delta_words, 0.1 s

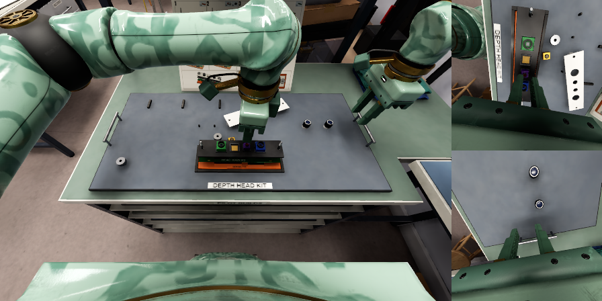R 359 341 325, -2 100 0, 0 0 100, 33. L 52 326 250, -1 100 1, 13 0 99, 16. Base. Head 0 58. Camera 453, 0 85 53, 100 0 0

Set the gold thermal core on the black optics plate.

R right 0 L left 10 down 4 away 18 cw 22 open 18 B500500500 E500499
